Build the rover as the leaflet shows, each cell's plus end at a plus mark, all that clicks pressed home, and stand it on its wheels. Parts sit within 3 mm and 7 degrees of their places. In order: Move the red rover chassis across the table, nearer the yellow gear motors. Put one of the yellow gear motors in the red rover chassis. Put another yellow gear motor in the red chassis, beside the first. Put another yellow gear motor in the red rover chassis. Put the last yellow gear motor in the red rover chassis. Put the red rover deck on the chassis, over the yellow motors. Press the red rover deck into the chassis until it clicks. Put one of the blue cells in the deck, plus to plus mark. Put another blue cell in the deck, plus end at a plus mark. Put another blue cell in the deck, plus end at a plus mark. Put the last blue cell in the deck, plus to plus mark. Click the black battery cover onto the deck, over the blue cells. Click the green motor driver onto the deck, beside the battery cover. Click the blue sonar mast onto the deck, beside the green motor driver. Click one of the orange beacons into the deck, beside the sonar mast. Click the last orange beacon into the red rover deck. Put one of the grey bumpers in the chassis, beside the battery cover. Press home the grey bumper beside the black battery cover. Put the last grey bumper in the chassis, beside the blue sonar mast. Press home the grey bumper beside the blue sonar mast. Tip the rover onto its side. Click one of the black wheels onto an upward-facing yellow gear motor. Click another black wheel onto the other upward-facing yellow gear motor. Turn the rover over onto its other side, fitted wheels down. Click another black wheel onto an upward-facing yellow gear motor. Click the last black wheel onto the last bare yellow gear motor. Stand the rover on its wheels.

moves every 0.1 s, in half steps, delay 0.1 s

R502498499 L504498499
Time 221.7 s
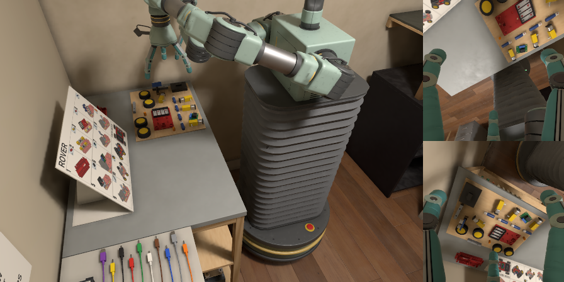C542 R469651571500600500523500403142t500418647i571541647m429541647e483617507 L453627489500600500477500597142t500582647i571459647m429459647e503583442

B500499503
B500497510
B500495521
R503496500 B500492531
B500490541
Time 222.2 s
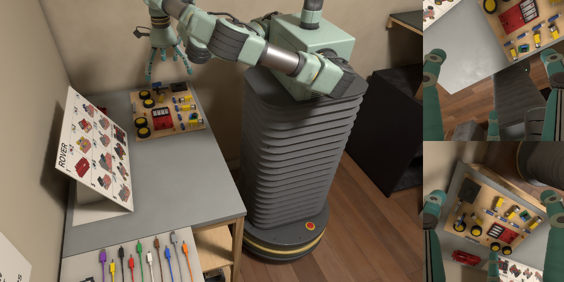C542 R465651566500600500529500404142t500418647i571541647m429541647e483617504 L454627484500600500471500596142t500582647i571459647m429459647e506583439

B500488550
B500485559
B500483566
R503498500 B500482572
L503498500 B500481576
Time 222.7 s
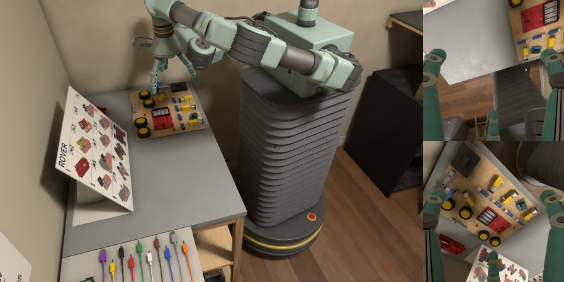C542 R453651547500600500549500413142t500418647i571541647m429541647e484617490 L460627464500600500451500587142t500582647i571459647m429459647e521583432

B501480580
B501479582
B501479583
B500480582
B500480580
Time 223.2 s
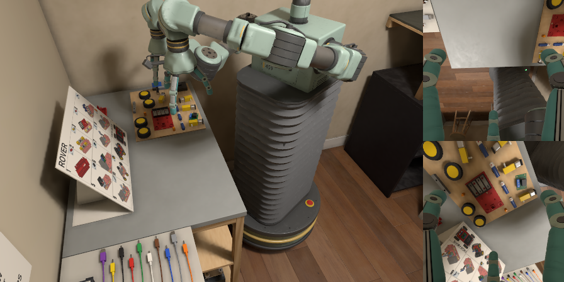C542 R443651520500600500571500429142t500418647i571541647m429541647e488617475 L472627442500600500429500571142t500582647i571459647m429459647e537583427

B501481576
B501482572
B500484565
B500486558
B500488549
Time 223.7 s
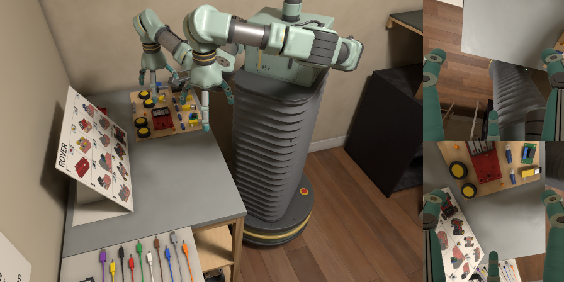C542 R442651490500600500588500452142t500418647i571541647m429541647e499617457 L491627423500600500412500548142t500582647i571459647m429459647e560583428

B500490540
B500492530
B500495520
B500498510
hold
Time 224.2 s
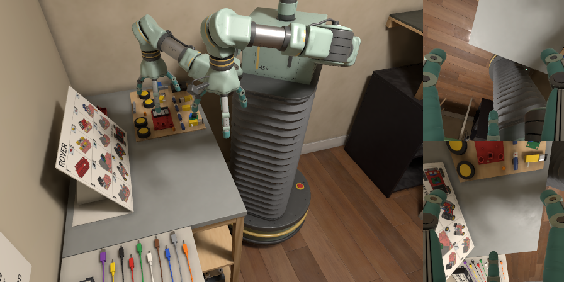C542 R444651479500600500592500461142t500418647i571541647m429541647e503617453 L499627418500600500408500539142t500582647i571459647m429459647e568583429

hold
hold
hold
hold
R501496504
R497494510503504500500
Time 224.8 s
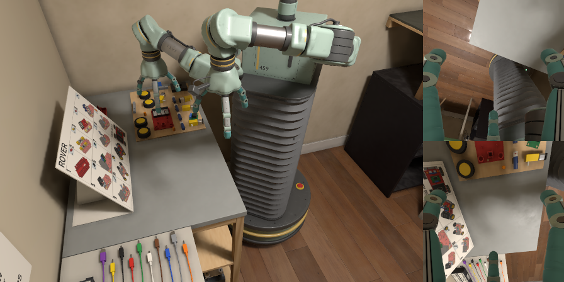C542 R444651479500600500592500461142t500418647i571541647m429541647e503617453 L499627418500600500408500539142t500582647i571459647m429459647e568583429

R489488520507510503500
R479482532511516505500
R469476546516522508500
R462468561520530511500e447524505
R457460575525538514500e434532507
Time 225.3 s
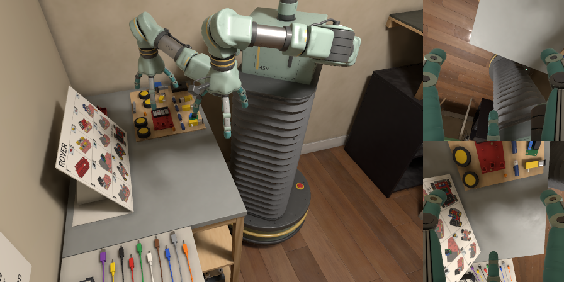C542 R440648484498600506588505453142t500418647i571541647m429541647e500617453 L499627418500600500408500539142t500582647i571459647m429459647e568583429

R455450588530546518500e422536514
R454438601537552521500e415536519
R458428611542560524500e405540526
R466416618547566528500e397542534
R475404621552572532500e392546542
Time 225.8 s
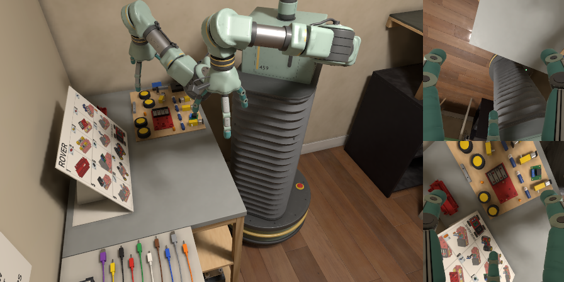C542 R430636506491594534562532428142t500418647i571541647m429541647e481625457 L499627418500600500408500539142t500582647i571459647m429459647e568583429

R488390621557578536500e385548552
R503380615563582541500e383554563
R521374603568588545500e383556573
R539368585573590551500e384556585
R554368562579592557500e388548591
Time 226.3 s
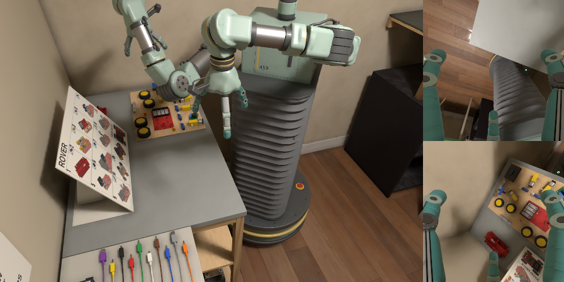C542 R430615527498572569512569428142t500418647i571541647m429541647e462632466 L499627418500600500408500539142t500582647i571459647m429459647e568583429

R569372535584594560500e390550605
R578380506591594566500e396544613
R583396475594592570500e402540624
R582418449599588574500e409532631
R577446426602584575500e418526634
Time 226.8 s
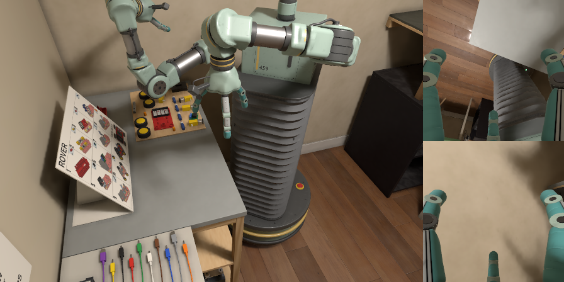C542 R444590531529528592448585491142t500418647i571541647m429541647e440641487 L499627418500600500408500539142t500582647i571459647m429459647e568583429

R568474410608580576500e428518637
R554504400608576576500e436508638
R540530401609570574500e445498640
R523552408611564573500e454488636
R509572420610558569500e463482631
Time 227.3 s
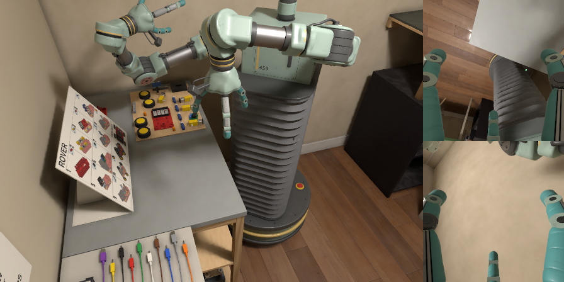C542 R456588511573489567435519574142t500418647i571541647m429541647e424643521 L499627418500600500408500539142t500582647i571459647m429459647e568583429

R495586435608552563500e471476626
R484598450605546558500e478470618
R473604465600542551500e486470608
R467604482595538548500e492466599
R463600497589536540500e496466591
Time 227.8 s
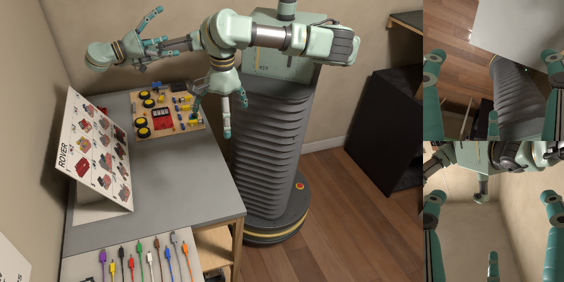C542 R453607499594486530468441574142t500418647i571541647m429541647e419637545 L499627418500600500408500539142t500582647i571459647m429459647e568583429

R464594511581532535500e500466583
R465586520572528530500e503468574
R469574525565524525500
R474562526556520519500
R479548525545516515500
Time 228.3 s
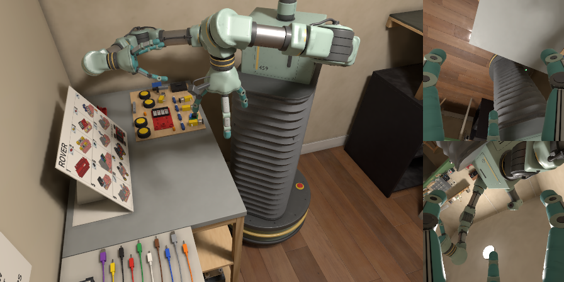C542 R445625502600496506494408539142t500418647i571541647m429541647e420630561 L499627418500600500408500539142t500582647i571459647m429459647e568583429

R486536522533510511500
R492522516520506508500
R499510508511504505500
hold
hold
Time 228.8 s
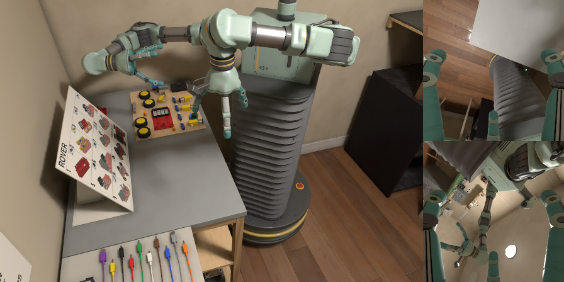C542 R443630504600500500500403524142t500418647i571541647m429541647e420628565 L499627418500600500408500539142t500582647i571459647m429459647e568583429

R506498501501500502500
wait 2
R504496502
R506498501501500502500
R508504501506498505500
R510512500514498512500
R513522501525498521500
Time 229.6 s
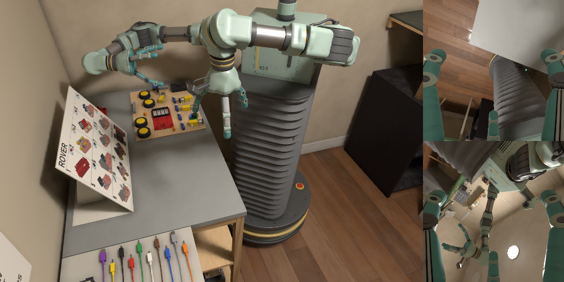C542 R443631504600503501503402521142t500418647i571541647m429541647e420628565 L499627418500600500408500539142t500582647i571459647m429459647e568583429

R514534500534500530500e497494492
R514546500543500540500e497490492
R513556501552504549500e498484497
R506562501558508557500e498484497
R497568502561516565500e498484497
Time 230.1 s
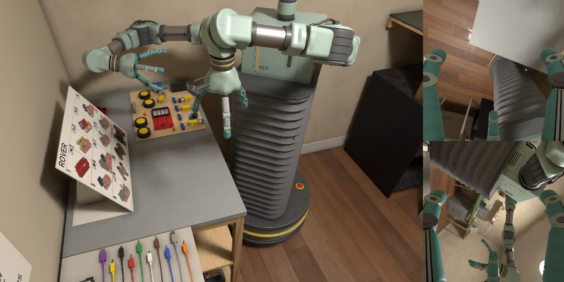C542 R445641504596528505529405492142t500418647i571541647m429541647e420626564 L499627418500600500408500539142t500582647i571459647m429459647e568583429

R484572502563522571500e496484498
R472572502562530576500e497484500
R461570501558536579500e497484500
R450564499553544582500e498484501
R439556497546550582500e500482500 Le494500502
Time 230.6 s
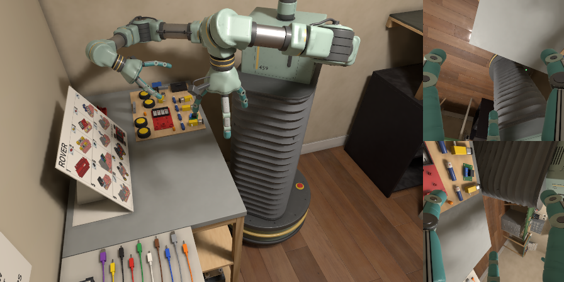C542 R439656504576565509560436452142t500418647i571541647m429541647e420623565 L499627418500600500408500539142t500582647i571459647m429459647e568583429

R430546495538556581500e500486503
R427536493530558577500e501486504 Le493502505
R424524490522558573500e502490503
R426514489513556567500e502490503
R430504488506552560500e502492503
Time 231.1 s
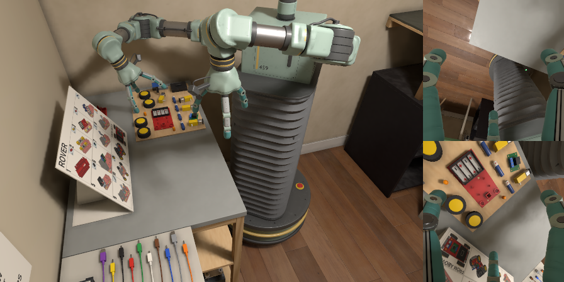C542 R422666503532594507554487417142t500418647i571541647m429541647e421620567 L499627418500600500408500539142t500582647i571459647m429459647e568582429

R439498487501546553500e503492505
R447494488497540544500e501492502
R459492490495532535500
R470490492496524525500
R482492496497514517500
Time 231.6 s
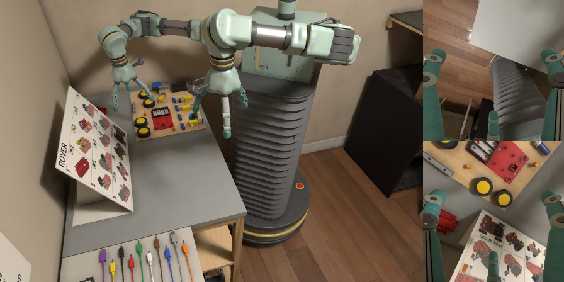C542 R411666500504600501532500405142t500418647i571541647m429541647e421618568 L499627418500600500408500539142t500582647i571459647m429459647e568582429

hold
hold
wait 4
R504494502
hold
hold
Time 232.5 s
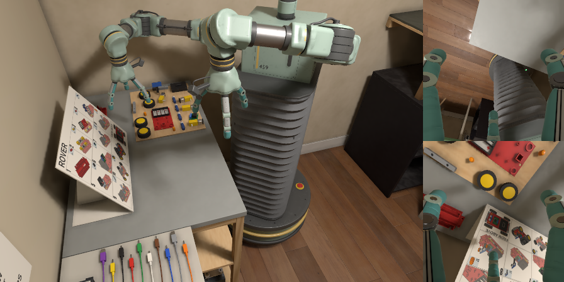C542 R410665500501600501529500404142t500418647i571541647m429541647e421618568 L499627418500600500408500539142t500582647i571459647m429459647e568582429

R504494502
hold
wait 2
R484506512501502502500t500503500i497498500m503498500 L530498504
R460518523504502502500t500512500i490494500m510494500 L558500503
R432532539508502504500t500512500i490494500m510494500 L596500503
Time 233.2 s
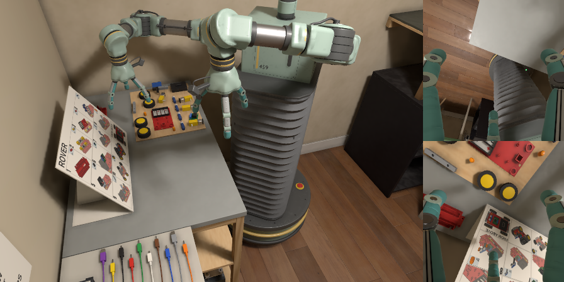C542 R408665501500600501529501404142t500421647i568539647m432539647e421618569 L501627418500600500408500539142t500582647i571459647m429459647e571582427

R411540551511500505500t500510499i491495499m509495499 L622502502
R397546559511500505500t500501501i496498501m504498501 L637500503
R389548562512500506500t500515502i477487501m523487501 L644502503
R388550563513500505500t500499500i499500500m501500500 L646502505
R388552563513500505500t500499499 L647502506
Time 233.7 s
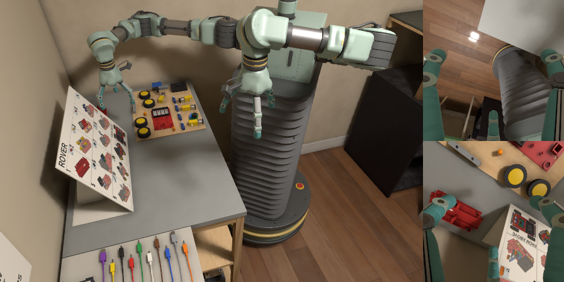C542 R390674511498600508528508404099t500438648i548528648m452528648e421620570 L525628418500600500408500539142t500582647i571459647m429459647e597582419

R386552561513500505500t500495498 L646502505e634516488
R388552563512500506500 L647502503
R391552560512500506500 L647502503
R397556556512500506500 L647502503
R422560543509500506500 L647502506
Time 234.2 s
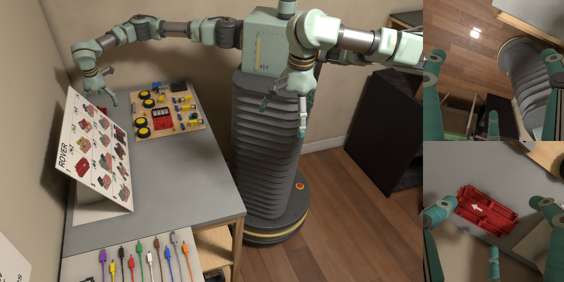C542 R367685523496599516528517405116t500434646i557533647m443533647e420622562 L553629418499600500408500539142t500582647i571459647m429459647e625585418

R449562529 L646502505
R474546516 L646502505
L647502506
L647502506
L646502505
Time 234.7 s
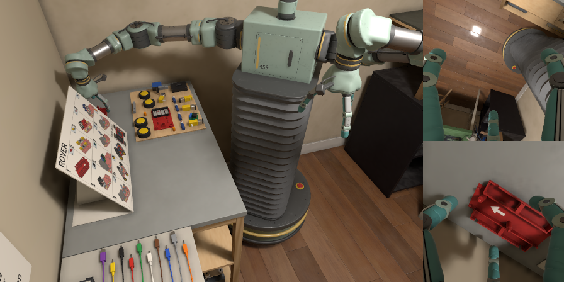C542 R358695528495598519527520406116t500434646i557533647m443533647e419625557 L581629419500600500408500539142t500582647i571459647m429459647e652589427

L646504505
L642504503
L626502504
L606502504
L570500505
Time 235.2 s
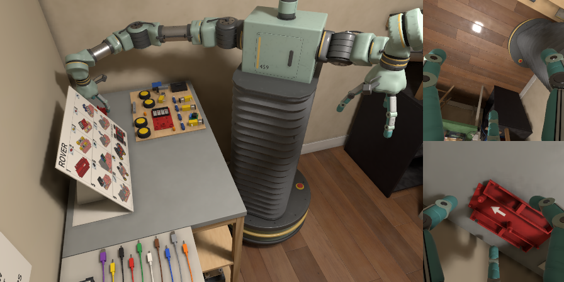C542 R358695528494598519527520406116t500434646i557533647m443533647e419625556 L606630419500600500408500539142t500582647i571459647m429459647e670594438

L538500502
hold
hold
hold
hold
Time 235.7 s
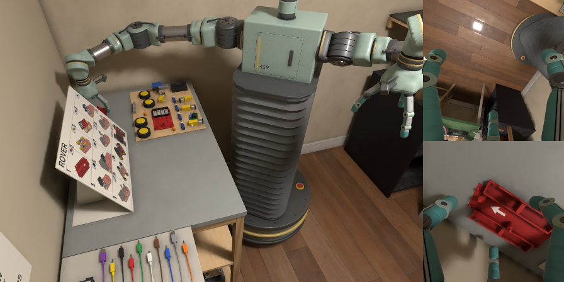C542 R358695528494598519527520406116t500434646i557533647m443533647e419625556 L615631419500600500408500539142t500582647i571459647m429459647e676597443

hold
hold
L504498502
L505496504
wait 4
R504516499501502502500
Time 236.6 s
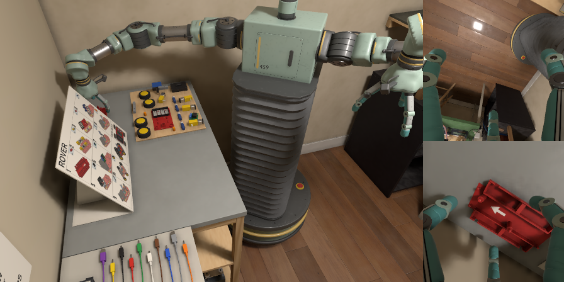C542 R358695528494598519527520406116t500434646i557533647m443533647e419625556 L615630419500600500408500539142t500582647i571459647m429459647e676597443

R506534498
R506546498
R504542499
R503528500500500500500
hold
